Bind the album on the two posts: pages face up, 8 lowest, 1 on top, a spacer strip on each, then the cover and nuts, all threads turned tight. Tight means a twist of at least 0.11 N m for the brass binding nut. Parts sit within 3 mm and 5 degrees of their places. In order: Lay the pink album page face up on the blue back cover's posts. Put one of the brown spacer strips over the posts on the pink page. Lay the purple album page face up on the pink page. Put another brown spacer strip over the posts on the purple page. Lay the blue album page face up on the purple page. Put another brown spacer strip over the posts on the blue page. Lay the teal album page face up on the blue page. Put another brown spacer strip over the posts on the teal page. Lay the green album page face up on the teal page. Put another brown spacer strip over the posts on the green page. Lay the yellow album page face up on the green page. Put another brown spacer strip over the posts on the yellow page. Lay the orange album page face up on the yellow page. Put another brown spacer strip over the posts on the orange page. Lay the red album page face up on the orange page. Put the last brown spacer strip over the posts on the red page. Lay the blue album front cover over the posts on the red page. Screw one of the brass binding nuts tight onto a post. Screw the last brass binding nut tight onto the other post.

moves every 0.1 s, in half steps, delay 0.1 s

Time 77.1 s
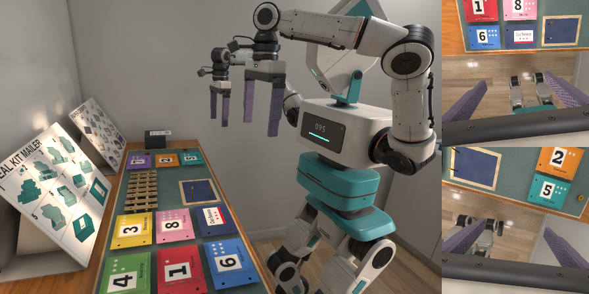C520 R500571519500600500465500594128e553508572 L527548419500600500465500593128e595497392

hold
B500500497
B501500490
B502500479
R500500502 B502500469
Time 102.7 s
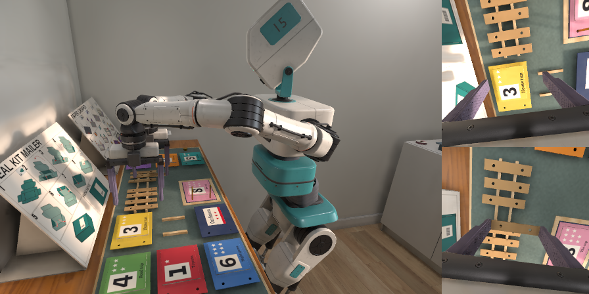C520 R440610469499600500597501525105e474554536 L442607418500600500597500524117e514534395

R607492504
R607502504
R605504504
R595506502e500494510
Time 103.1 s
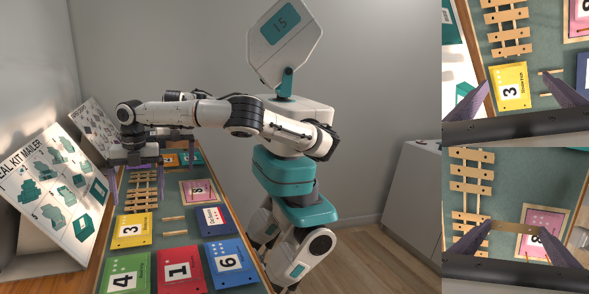C520 R463607470499600500597501525105e473553544 L442607418500600500597500524117e514534395

R579506502e500494502 Le502494502
R552504502
R528502500
hold
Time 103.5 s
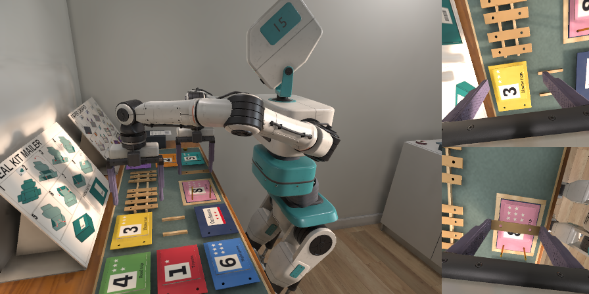C520 R480608471500600500597500524105e473552545 L442607418500600500597500524117e514533396

R502500498
hold
hold
hold
R501500492
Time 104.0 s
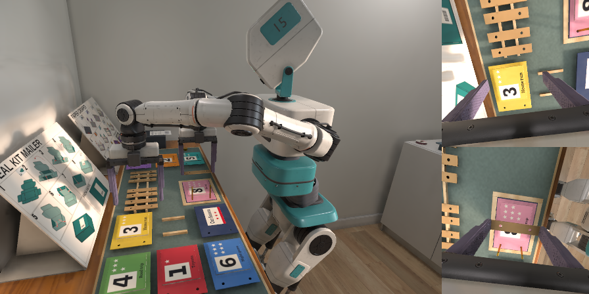C520 R481608471500600500597500524105e473552545 L442607418500600500597500524117e514533396

R505502483
R510502459
R514502435
R517502426
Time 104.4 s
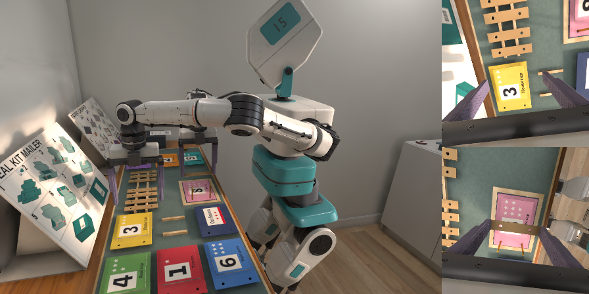C520 R483608466501600501597499524105e474552540 L442607418500600500597500524117e514533396

R517504428498500502500
R514504450
R508504475
R502506490
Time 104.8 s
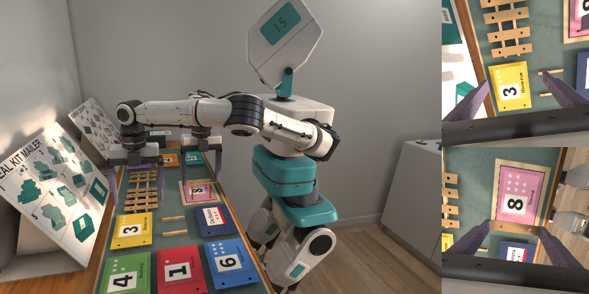C520 R486609452500600501597500524105e477551526 L442607418500600500597500524117e514533396

R501508494
R501508496
R500510498
R500516500
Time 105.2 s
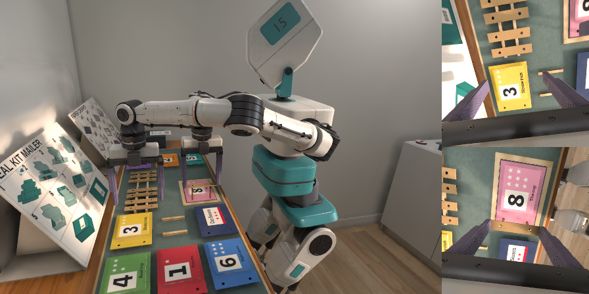C520 R486610450500600500597500524105e478552524 L442607418500600500597500524117e514533396

R500524500
R500532500
R500538500
R500536500
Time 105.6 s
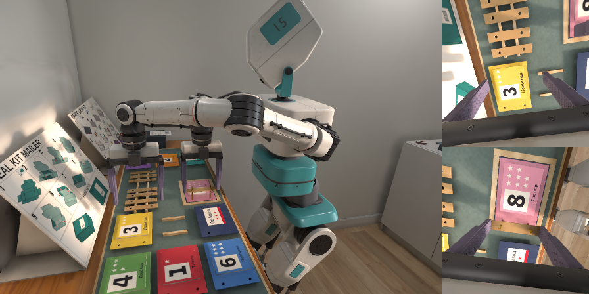C520 R486614450500600500597500524105e477555524 L442607418500600500597500524117e514533396

R500530500
R500522500
R500512500500500500510
hold
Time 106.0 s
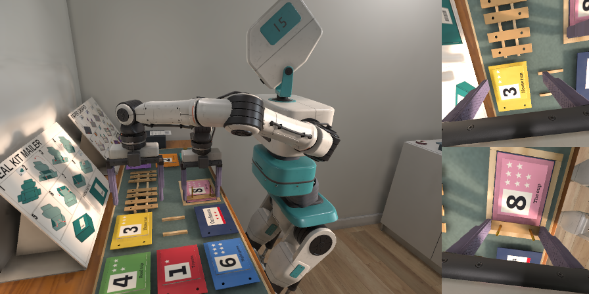C520 R486622450500600500597500524105e477558525 L442607418500600500597500524117e514533396

hold
hold
R500500500
hold
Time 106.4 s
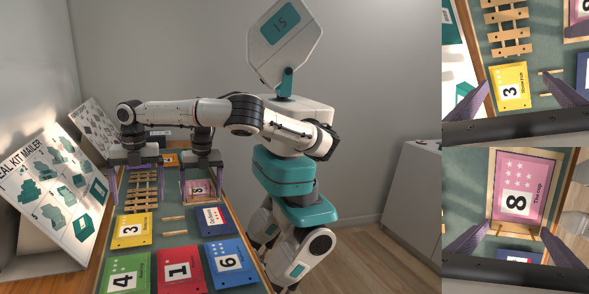C520 R486623450500600500597500524112e477558525 L442607418500600500597500524117e514533396

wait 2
R500490500
R500478500
R500454500
R500436502500500500481
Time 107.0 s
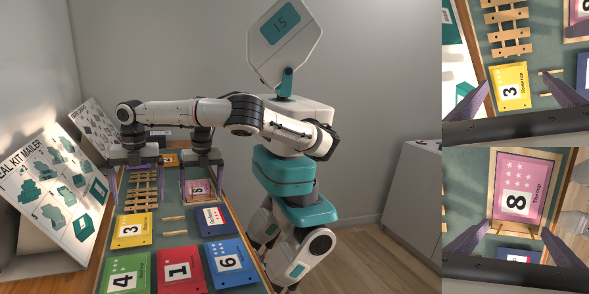C520 R486620450500600500597500524115e477557525 L442607418500600500597500524117e514533396

R495440505
R486454514
R463474533
R441492556
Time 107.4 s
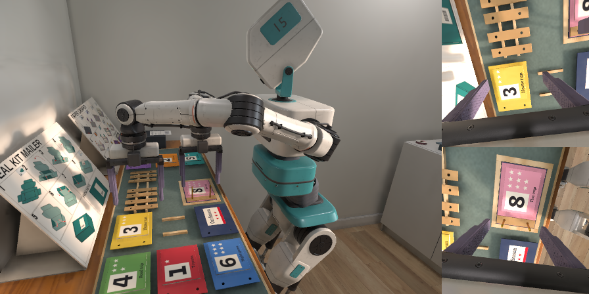C520 R486609451500600500597500525109e477551526 L442607418500600500597500524117e514533396

R424500573
R415500582
R412500586
R412500588
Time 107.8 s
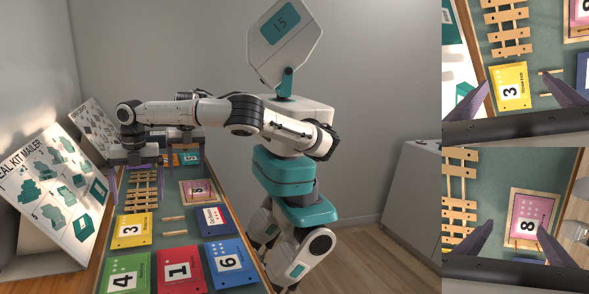C520 R469607467500600499597500524096e474552541 L442607418500600500597500524117e514533396

R410500587
R410500585
R410504585
R410508585
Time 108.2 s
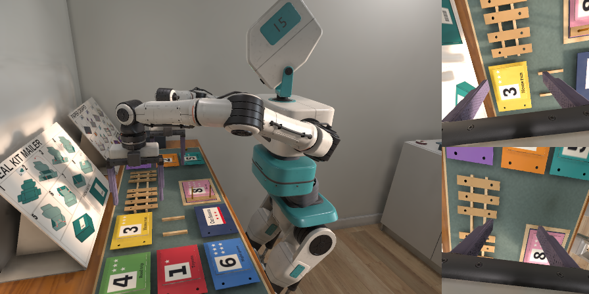C520 R449607486501600499597500524096e473553556 L442607418500600500597500524117e514533396

R410512585
R412516586
R410520585
R412520584
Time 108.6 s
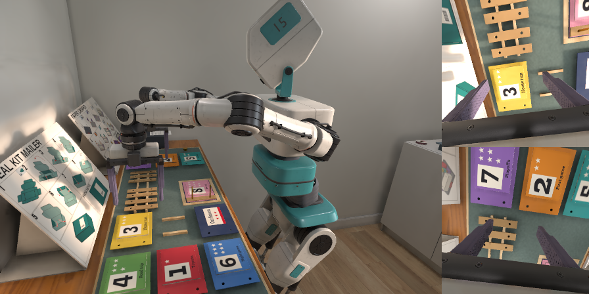C520 R430609505501600500597499524096e474555564 L442607418500600500597500524117e514533396

R422518575
R434514561
R456508538
R477504519
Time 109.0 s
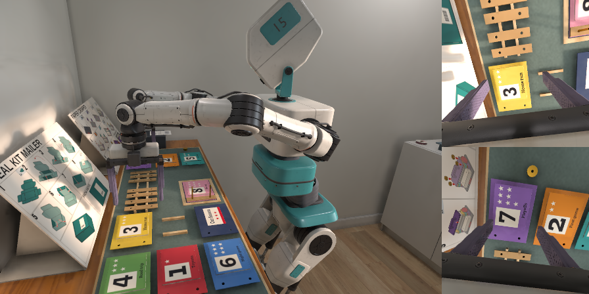C520 R412613522501600499597499524096e474556564 L442607418500600500597500524117e514533396

R491500507
hold
hold
R500500498
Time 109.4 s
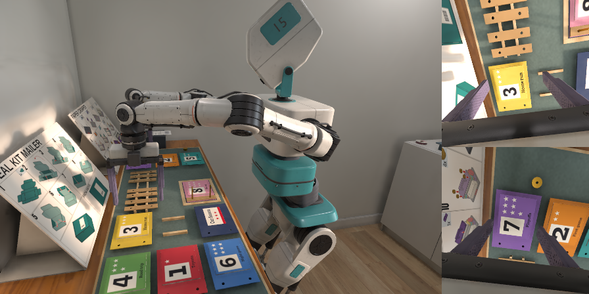C520 R409614525501600500597500524096e473556563 L442607418500600500597500524117e514533396

hold
hold
R500506500
R500514502
R499522504
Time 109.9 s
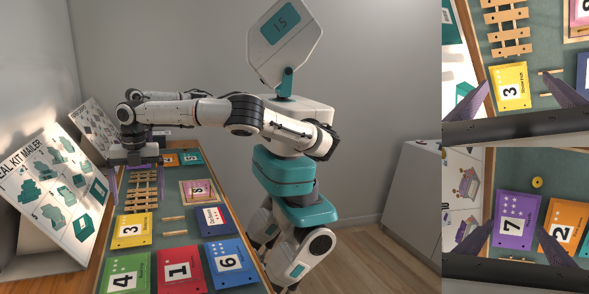C520 R409614524500600500597500524096e473556563 L442607418500600500597500524117e514533396

R497528504
R498526502
R500522500
R500516500
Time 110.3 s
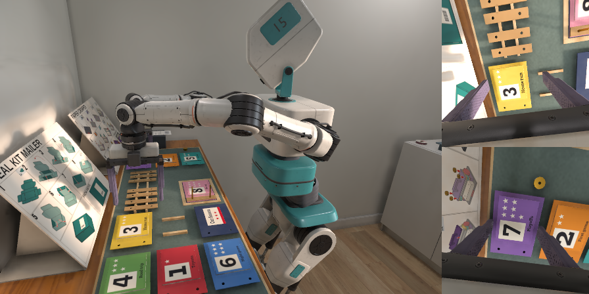C520 R409620525500600500597500524096e473559563 L442607418500600500597500524117e514533396

R500508500
R500502500
hold
hold
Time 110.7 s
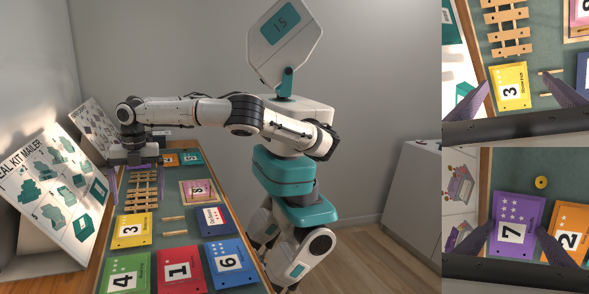C520 R409622525500600500597500524096e473560564 L442607418500600500597500524117e514533396

R500500500500500500484
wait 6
R500500500500500500494
hold
hold
R500490500
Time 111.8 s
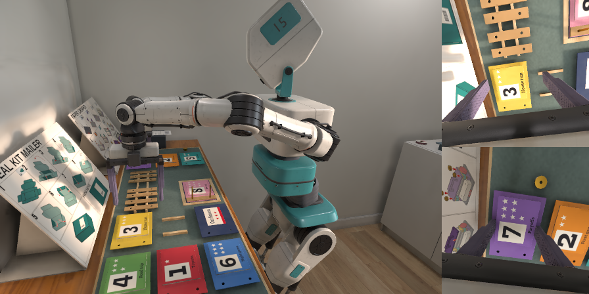C520 R409622525500600500597500524084e473560564 L442607418500600500597500524117e514533396

R505478497
R521454485
R541438470
R566442449
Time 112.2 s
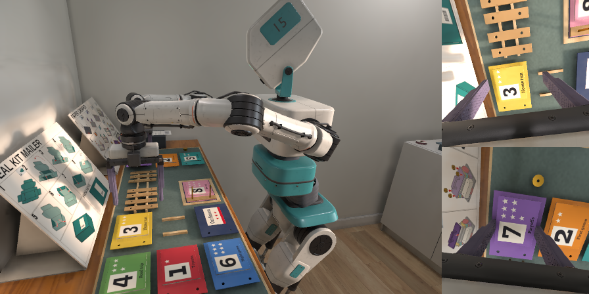C520 R411617524500600500597500524084e474557565 L442607418500600500597500524117e514533396

R589458435
R600478426
R603494423
R605500421
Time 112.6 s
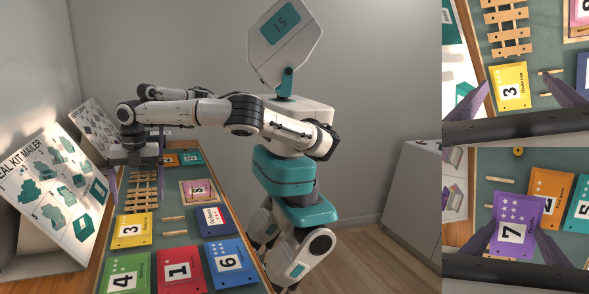C520 R429607510499600500597501524084e475554568 L442607418500600500597500524117e514534396

R607502421
R607502421
R605502421
R603502421
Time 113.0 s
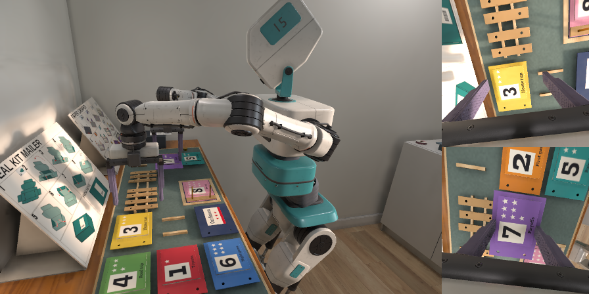C520 R452607493499600500597501524084e474554564 L442607418500600500597500524117e514534396

R603502423
R593502431e500488437
R578502443
R550500461
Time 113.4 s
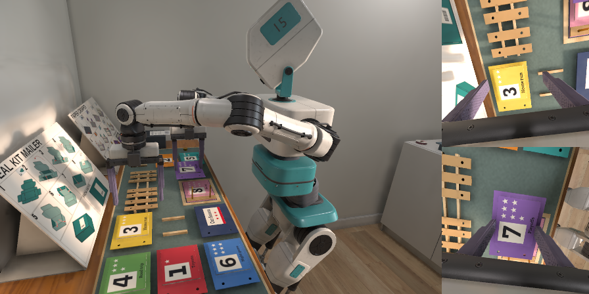C520 R474607477499600501597500524084e473552550 L442607418500600500597500524117e514534396

R525500480
hold
hold
hold
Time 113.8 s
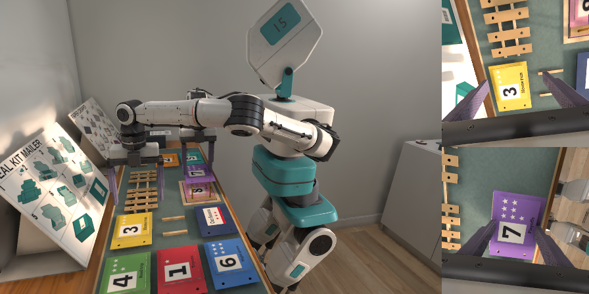C520 R481607471500600500597500524084e473552545 L442607418500600500597500524117e514534396

hold
hold
R501500492
R505502483
R505504481
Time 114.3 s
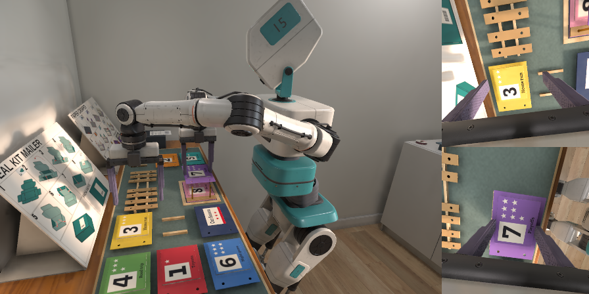C520 R481608470500600500597500524084e473552544 L442607418500600500597500524117e514534396

R505504483
R502506488
R501508492
R501508496
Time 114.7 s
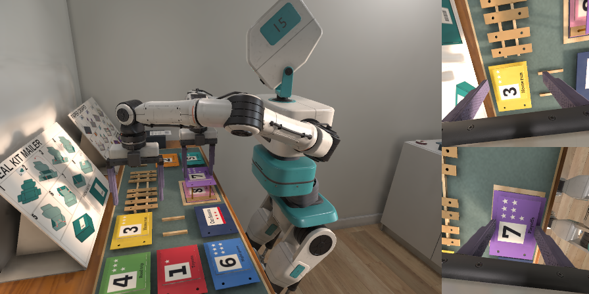C520 R482609467500600500597500524084e474552541 L442607418500600500597500524117e514534396

R500508498
R500516500
R502524500
R500532500
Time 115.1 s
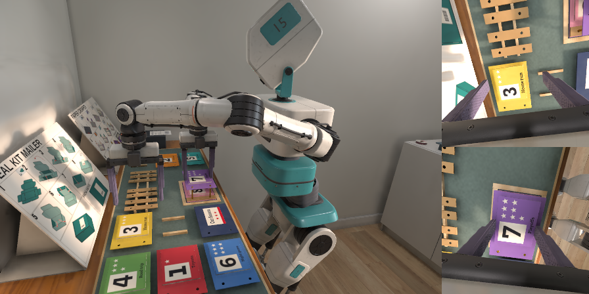C520 R482612466500600500597500524084e473553540 L442607418500600500597500524117e514534396

R500536500
R500534500
R500530502
R500520500
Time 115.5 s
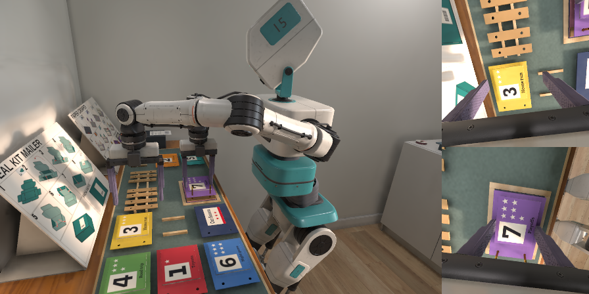C520 R482619466500600500597500524084e473557541 L442607418500600500597500524117e514534396

R500510500500500500510
R500504500
R500502500
hold
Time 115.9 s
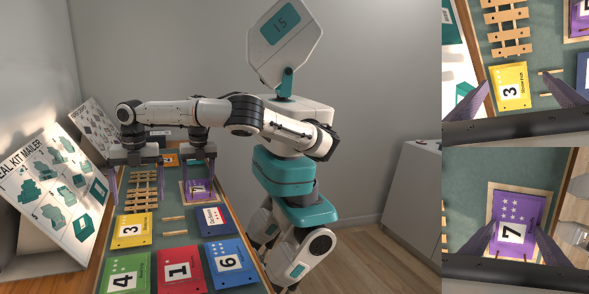C520 R482622466500600500597500524084e473559541 L442607418500600500597500524117e514534396

hold
hold
hold
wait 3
R498490502
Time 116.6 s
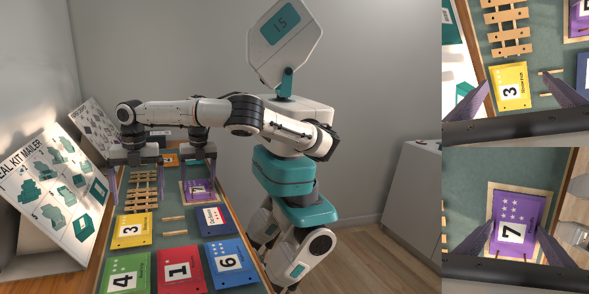C520 R482622466500600500597500524094e473559541 L442607418500600500597500524117e514534396

R491476507
R475456520 L499500506
R456440536500500500523 L496500514
R433444552 L491500533
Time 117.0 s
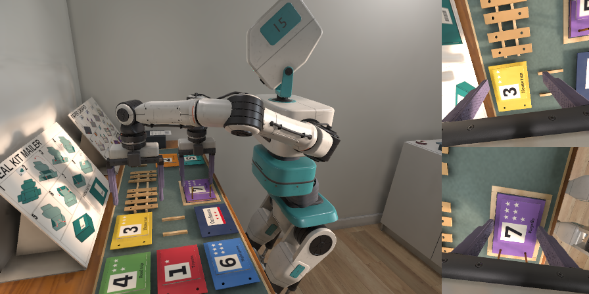C520 R480616468500600500597500525094e473556543 L442607418500600500597500524117e514534396

R419460565 L486500552
R412480571 L483500570
R412494571 L480502580
R412500570 L480510580
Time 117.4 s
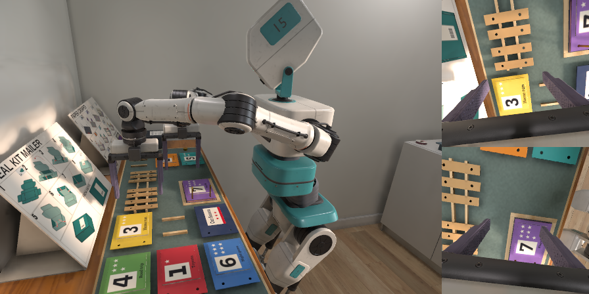C520 R463607482500600500597500524117e473553555 L440607429500600500597500524117e510534403

R412500570 L480518578
R412500571 L481528572
R414500570 L485532560
R422502563 L490526539
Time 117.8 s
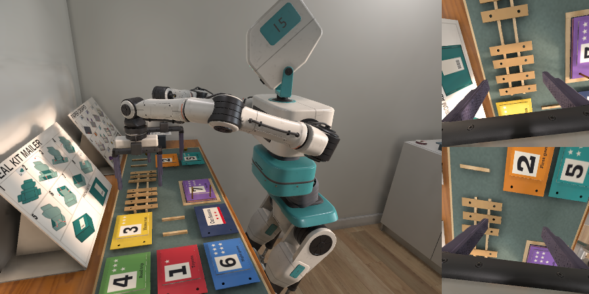C520 R444607497501600500597499525117e474554565 L435611446500600500597500524117e504538417

R436500551 L495514519
R458500534 L497506506
R479500517
R491500505
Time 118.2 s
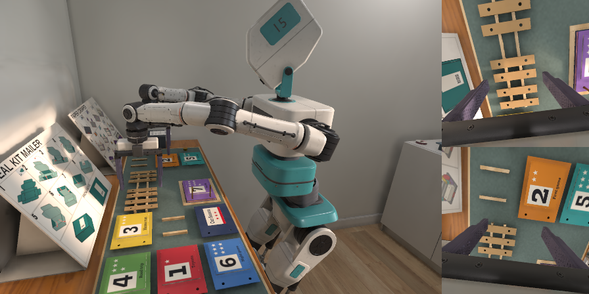C520 R430607509501600500597499525117e474554567 L434615452500600500597500525117e502541421

hold
hold
hold
hold
